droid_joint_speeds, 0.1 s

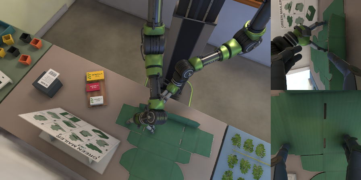R joints -20 20 54 -37 -89 -64, 536 -126 875, 2 1 -100, 1 100 1, 126, tips 0 -77 145, 12 75 146, -12 75 146. L joints -50 -16 100 -14 -60 32, 423 -55 977, 86 -35 -38, -35 15 -93, 63, tips 0 37 145, 12 -42 147, -12 -42 147. Torso joints 826. Base. Camera 820 -75 1936, -42 -13 -90, -30 95 1

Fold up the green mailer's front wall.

[0.00, 0.00, 0.00, 0.00, 0.00, 0.00, 0.05, 0.000, 0.009, 0.006, 0.000, -0.010, 0.008, 0.000, 0.000, 0.000, 0.46, 0.13, -0.21, 0.22, -0.01, -0.51, 0.48, 0.000, 0.000, 0.000, 0.000, 0.000, 0.000, 0.000, 0.000, 0.000, 0.000, 0.000, 0.000, 0.00]
